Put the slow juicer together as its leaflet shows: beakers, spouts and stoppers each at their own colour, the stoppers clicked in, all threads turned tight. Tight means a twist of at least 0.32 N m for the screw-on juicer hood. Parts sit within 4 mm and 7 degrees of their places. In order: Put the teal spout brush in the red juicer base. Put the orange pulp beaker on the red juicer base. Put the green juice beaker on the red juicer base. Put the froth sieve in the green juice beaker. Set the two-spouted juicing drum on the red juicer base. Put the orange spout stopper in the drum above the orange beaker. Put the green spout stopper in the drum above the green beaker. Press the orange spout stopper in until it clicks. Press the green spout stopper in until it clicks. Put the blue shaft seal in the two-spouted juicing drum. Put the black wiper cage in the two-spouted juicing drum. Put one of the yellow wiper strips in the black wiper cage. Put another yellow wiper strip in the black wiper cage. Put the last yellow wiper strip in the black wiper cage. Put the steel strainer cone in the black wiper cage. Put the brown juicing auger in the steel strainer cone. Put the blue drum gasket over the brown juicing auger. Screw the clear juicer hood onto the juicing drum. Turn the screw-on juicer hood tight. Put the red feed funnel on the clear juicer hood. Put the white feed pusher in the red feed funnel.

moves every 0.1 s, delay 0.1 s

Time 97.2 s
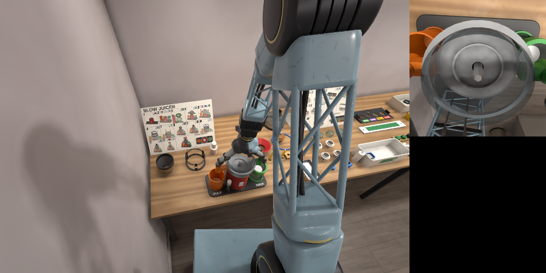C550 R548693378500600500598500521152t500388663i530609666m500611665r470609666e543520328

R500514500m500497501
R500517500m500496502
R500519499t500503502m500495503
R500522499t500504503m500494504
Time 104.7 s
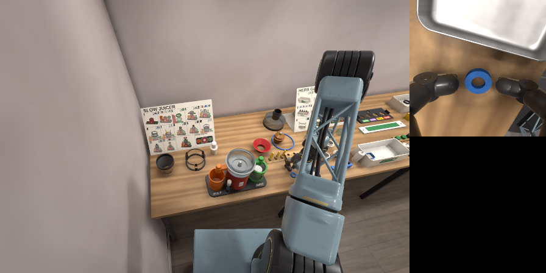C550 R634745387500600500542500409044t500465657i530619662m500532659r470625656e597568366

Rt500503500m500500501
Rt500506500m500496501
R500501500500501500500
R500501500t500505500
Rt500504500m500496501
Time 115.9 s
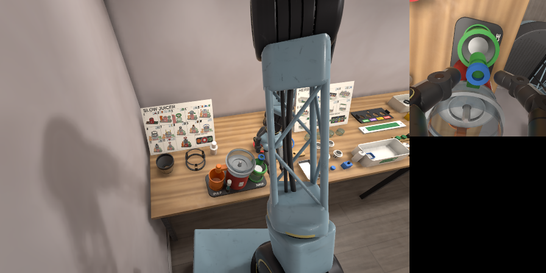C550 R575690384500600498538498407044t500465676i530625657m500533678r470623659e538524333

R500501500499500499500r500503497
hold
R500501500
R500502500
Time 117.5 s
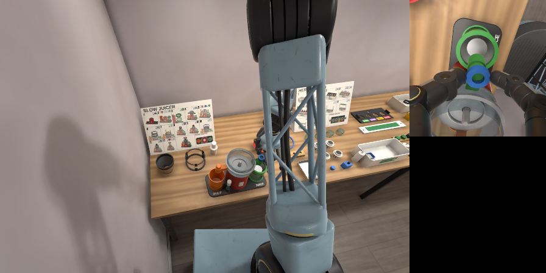C550 R575691383501600497537497407030t500473676i530625657m500527678r470621660e537525334

Rt500505498i500496503m500491497r500500499
Rt500507498i500492507m500488496r500496504
Rr500493505
Rt500507498i500492506m500489497r500493505
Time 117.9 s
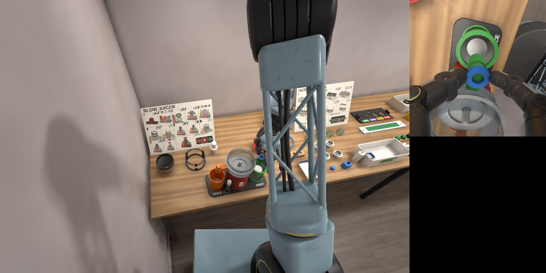C550 R575691383501600497537497407027t500474675i530619662m500524677r470616665e537525334

R500498500t500507498i500492506r500492505
R500492500500499500500i500492506r500492505
R499485499i500492505r500492505
R493479498t500507498r500492505
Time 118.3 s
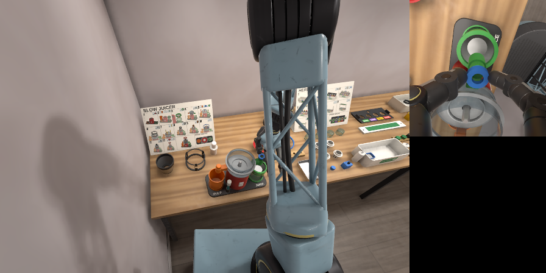C550 R575688383501600497537497407026t500474675i530609669m500524677r470606671e537523331

R485477497
R473485495i500495503r500495502
R465494493i500494503
R462500493
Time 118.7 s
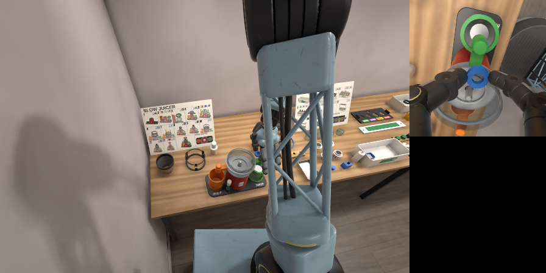C550 R565681381501600498537498407026t500474675i530602673m500524677r470599675e531519322

R462501493t500507498r500496502
R465506493i500496501
R471512494
R483517496i500496502
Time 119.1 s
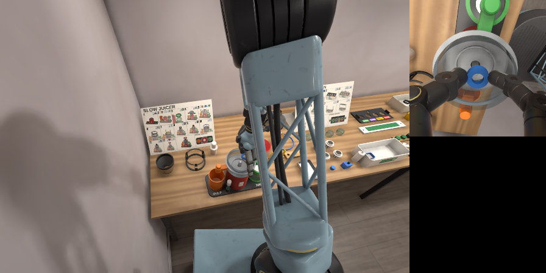C550 R550684378501600498537497407026t500474675i530596675m500524677r470595676e524519319

R494517499
R500511499
hold
hold
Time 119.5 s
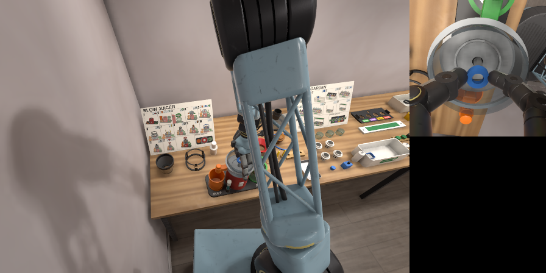C550 R548689377501600497538497407026t500474675i530595677m500524677r470595676e523521323

R501500500
hold
R501502501498500501500
R502504501497500501500
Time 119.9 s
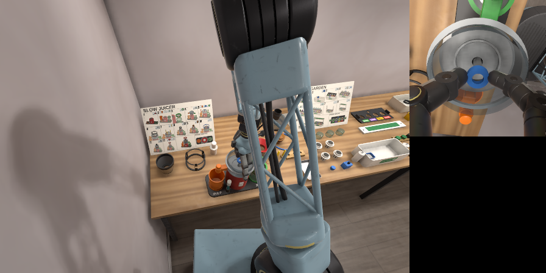C550 R549689378500600496538496407026t500474675i530595677m500524677r470595676e524522324

R502506502497500501500
R501506501496500502500
R501507501497500502500
R501510500497500502500
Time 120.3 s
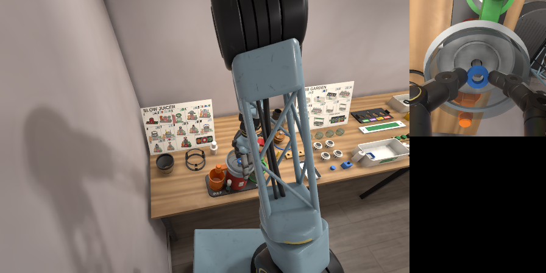C550 R549692378498600491538493408026t500474675i530595677m500524677r470595676e524525328

R500510500
R500507500
R500504500
hold
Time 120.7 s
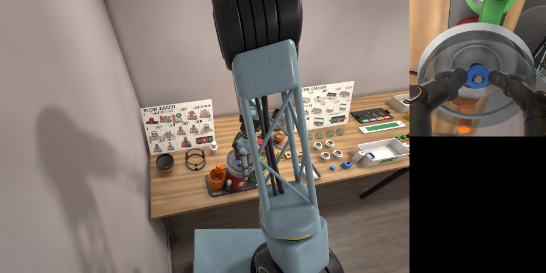C550 R549695378497599490538492408027t500474675i530595677m500525678r470595676e524527332

hold
hold
Rt500505499m500491498
Rt500502499m500497499
R500501501499501499500t500499500m500500499
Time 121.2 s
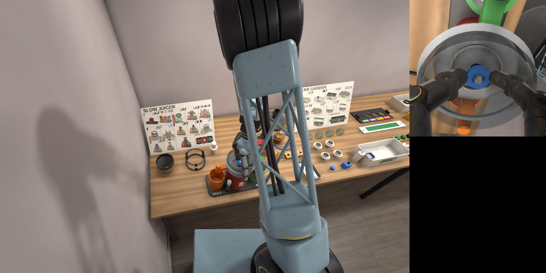C550 R549695378497600491538492408028t500474676i530595677m500526678r470595677e525526332

Rm500500499
Rt500499500m500500499
Rt500498500
Rt500497500m500501500
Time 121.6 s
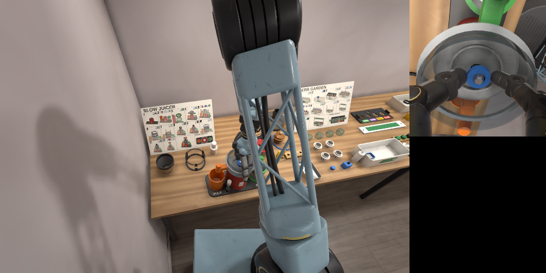C550 R549695378498600491537492407030t500474676i530595677m500528678r470595676e524527332

Rt500496500
hold
R499499501t500496500
R499494501499499500500t500495500m500502500
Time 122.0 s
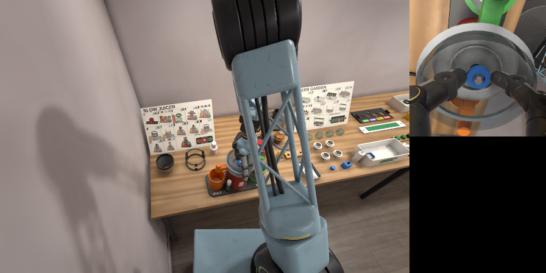C550 R549695378498600490537492407031t500473675i530595677m500527678r470595676e524527331

R500486500
R500477500m500500501
R500471500i500509496m500499500r500509496
R500470500t500500501i500517491m500499500r500517491
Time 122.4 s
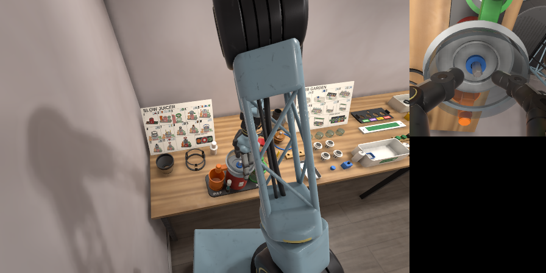C550 R549687378497599490538492408037t500469675i530595677m500529678r470595676e525522324

R501474500i500517490r500517490
R500485500i500515490r500514491
R500495500t500501500i500513491r500511492
Ri500511491r500511491
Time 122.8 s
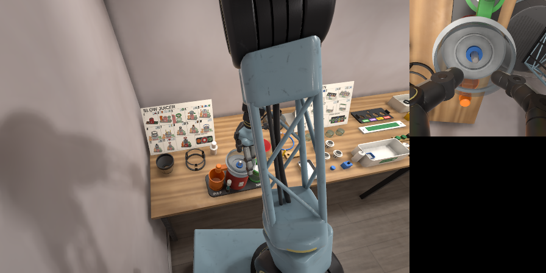C550 R549679378498599490538492408036t500469676i530615665m500528678r470615665e525518319

Ri500507494
Ri500504496
Rr500505496
R496498502501496500500t500504500m500497500
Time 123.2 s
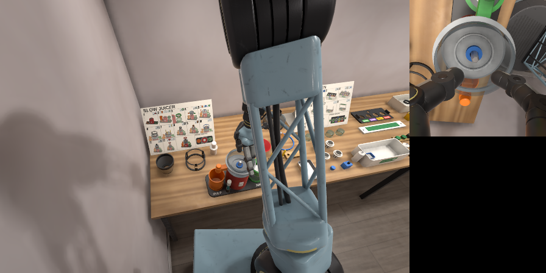C550 R549679378498599490538491408036t500469676i530621661m500528678r470621660e525519318

R489495506501490501500t500503499m500496499r500503497
R482495509501483502500t500513496i500502499m500482494r500499501
R477500512501477502500t500502500i500504496m500499500r500501499
R475504513502473503500t500504499m500496499r500499500
